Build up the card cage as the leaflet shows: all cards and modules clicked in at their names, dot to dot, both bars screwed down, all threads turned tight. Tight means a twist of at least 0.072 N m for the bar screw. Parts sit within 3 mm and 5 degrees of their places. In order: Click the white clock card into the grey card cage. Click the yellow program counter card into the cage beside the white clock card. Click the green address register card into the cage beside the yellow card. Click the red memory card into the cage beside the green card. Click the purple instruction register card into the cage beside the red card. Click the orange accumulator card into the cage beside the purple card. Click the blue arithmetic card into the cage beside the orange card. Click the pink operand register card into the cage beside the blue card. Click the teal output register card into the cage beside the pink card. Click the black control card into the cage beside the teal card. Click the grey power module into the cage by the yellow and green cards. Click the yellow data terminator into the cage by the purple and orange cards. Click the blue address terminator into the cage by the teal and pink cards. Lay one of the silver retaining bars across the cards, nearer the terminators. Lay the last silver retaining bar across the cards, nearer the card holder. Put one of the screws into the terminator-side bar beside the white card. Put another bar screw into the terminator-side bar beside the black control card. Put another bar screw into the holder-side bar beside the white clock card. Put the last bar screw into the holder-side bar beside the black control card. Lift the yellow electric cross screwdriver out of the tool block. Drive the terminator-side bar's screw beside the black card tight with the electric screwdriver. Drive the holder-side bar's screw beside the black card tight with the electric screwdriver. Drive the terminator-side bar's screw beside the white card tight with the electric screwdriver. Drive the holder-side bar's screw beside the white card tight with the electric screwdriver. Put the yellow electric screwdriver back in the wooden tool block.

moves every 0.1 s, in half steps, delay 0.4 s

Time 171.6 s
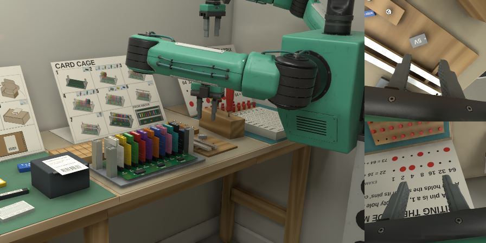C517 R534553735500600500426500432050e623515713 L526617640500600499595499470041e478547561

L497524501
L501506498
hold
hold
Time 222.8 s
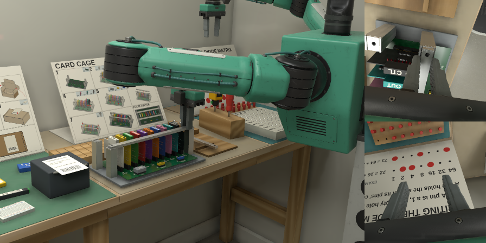C517 R534553735500600500426500432050e623515713 L508612599501600500568500426015e470546515

L498506499
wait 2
L501506498
hold
L502504496
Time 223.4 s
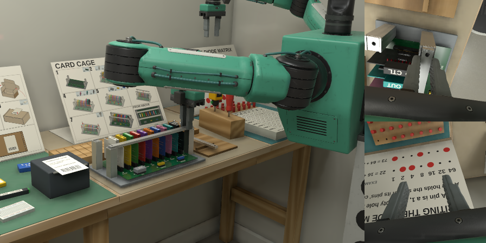C517 R534552735500600500426500432050e623515713 L508612599501600500568499426015e470546515

L503502495501498498510
L503502495499498497509
hold
hold
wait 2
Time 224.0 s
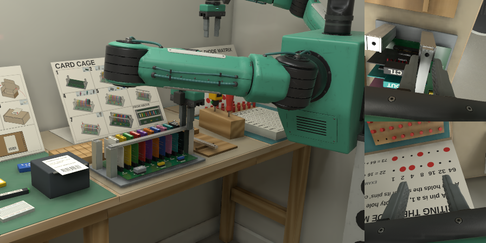C517 R534553735500600500426500432050e623515713 L508613599502600500568499426025e470546515

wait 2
L503496499502502501500
L504480500502514501500
L512466506500530500504
L534470522500552500500
L559486539502572501500e503490573
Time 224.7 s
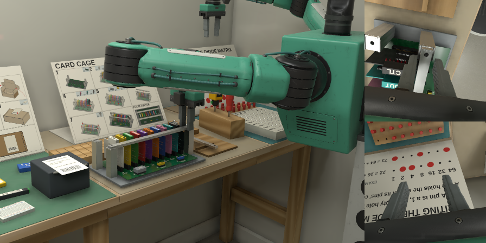C517 R534553735500600500426500432050e623515713 L508613599502600500568498427024e470546515

L571498546502582501500e504498588
L573506546502588501500e509500592
L562520541502590501500
L551536533502590501500
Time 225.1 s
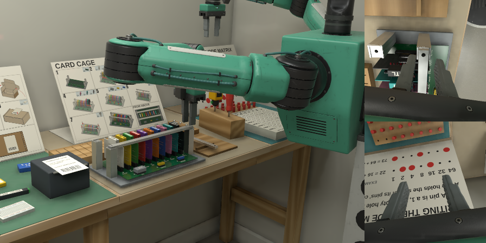C517 R534552735500600500426500432050e623515713 L511608601502600500551499414028e470544518

L536554521502590501500
L522564514502584501500
L511560505500568500500
L504546500500548500500
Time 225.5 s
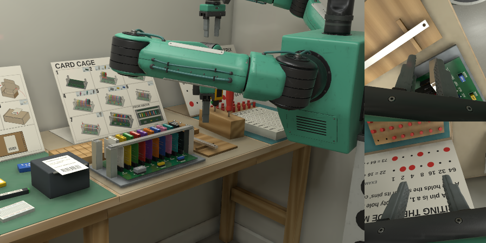C517 R534553735500600500426500432050e623515713 L526611612501600500482500402028e471546540

L502524496502524501500
L502508496502508501500
hold
hold
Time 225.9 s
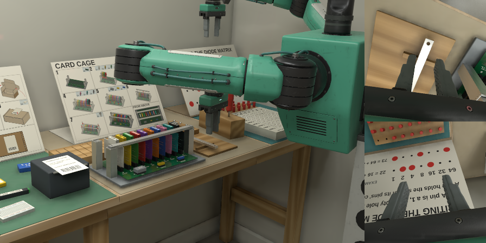C517 R534553735500600500426500432050e623515713 L531622615501600500437500423028e472552545

hold
hold
L499498497
hold
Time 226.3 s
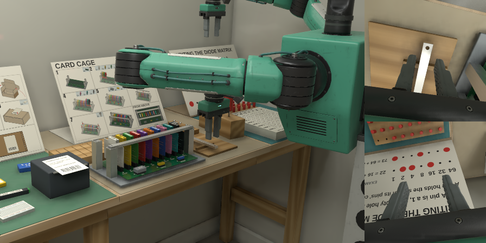C517 R534553735500600500426500432050e623515713 L531625615501600500428501430028e472554545

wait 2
L500508496500502500500
L500516496
L501522498500504500500
L501524498e502506505
L501524498e502506505
L499520497e503512504
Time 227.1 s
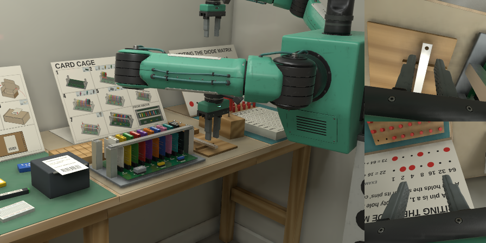C517 R534553735500600500426500432050e623515713 L531627615501600500428501431028e472554545

L501510498
L501502498500500500472
hold
hold
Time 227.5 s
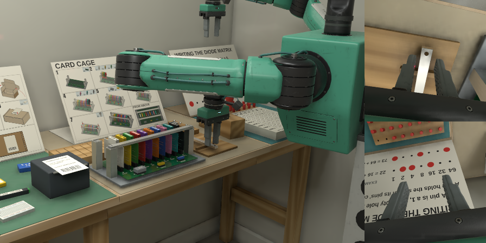C517 R534553735500600500426500432050e623515713 L531632615501600500427500432028e472557546

hold
hold
hold
hold
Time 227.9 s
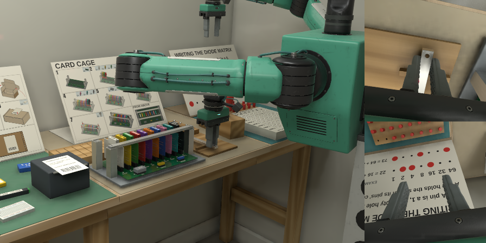C517 R534553735500600500426500432050e623514713 L531633615501600500427500432015e472557546

hold
L499494497
L499474497
L501446498
L501418498
L499402497501496503500
L491412495499476502500
L479432496500454500500
L467458494500440500500
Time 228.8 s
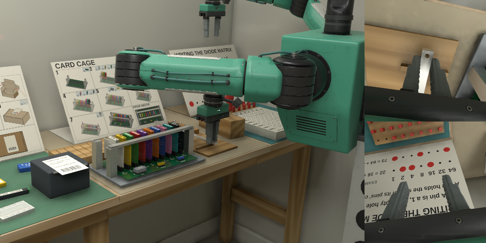C517 R534553735500600500426500432050e623514713 L530625615501600499427500432015e472552545

L458474494502438501500e498480470
L452484493502436501500
L446490492502436501500
L439494491499436502500
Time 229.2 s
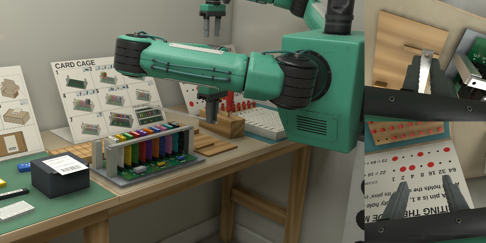C517 R534553735500600500426500432050e623514713 L528610615501600499440500420015e472545542

L434498493499436502500
L431498494501436503500
L432500492501436503500e497500467
L430498491501434503500e499494470
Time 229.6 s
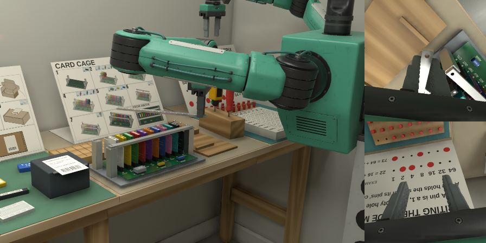C517 R534553735500600500426500432050e623515713 L518606613501600500483500401015e471542534

L435500491499436502500
L454510494499448502500
L472520497499462502500
L490516497501480503500
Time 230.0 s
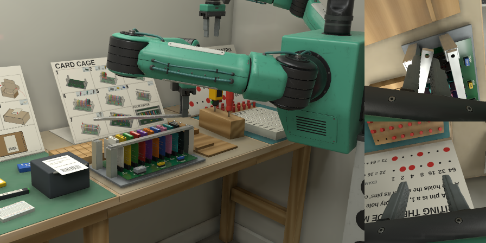C517 R534553735500600500426500432050e623515713 L504606612501600499530499405015e470542526

L499506497499492502500
hold
hold
hold
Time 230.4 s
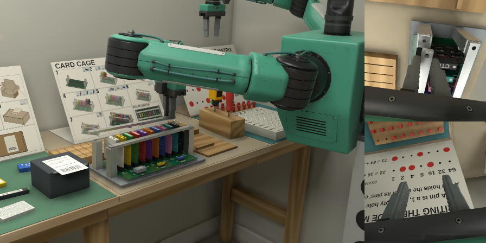C517 R534553735500600500426500432050e623515713 L494609611501600499565499424015e470543522

hold
L502496501
L504496505
L507498508499502502500
L506498510
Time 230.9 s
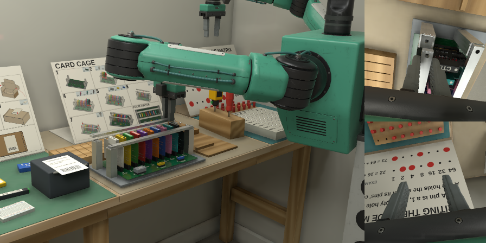C517 R534553735500600500426500432050e623515713 L493610611500600499567499426015e470543522

L504498509498502504500
L505498507
L505502503499502502500
L501506498
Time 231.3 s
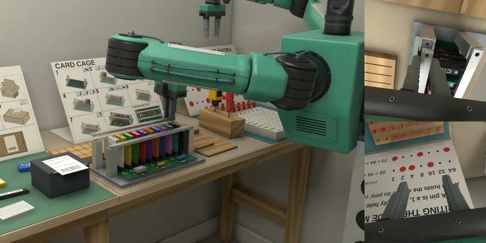C517 R534553735500600500426500432050e623515713 L494610612500600498567499425015e470543524

L498508495
L498506495
L500506496
L499506497
